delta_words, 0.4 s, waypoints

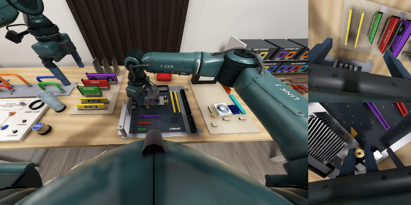R -64 382 328, 0 100 0, -46 0 -89, 19. L -318 236 354, 0 100 0, -3 0 100, 110. Base. Head 0 50. Camera 427, 0 77 64, 100 0 0

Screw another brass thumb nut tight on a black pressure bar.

R right 0 cw 12 close 7 L right 0 tipaway 1 B500500500
